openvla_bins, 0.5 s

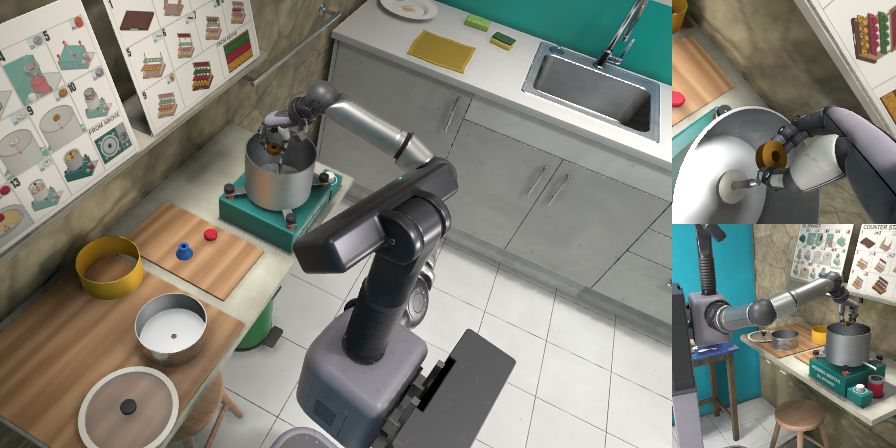R -149 -185 1188, -16 66 74, -89 -43 19, 25, tips 13 19 105, 20 57 106, 5 57 105, -8 35 49. Base. Camera 1020, 16 -66 -74

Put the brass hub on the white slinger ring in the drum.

133 128 135 128 128 128 33 128 128 128 128 128 128 128 128 128 128 128 128 128 128 128
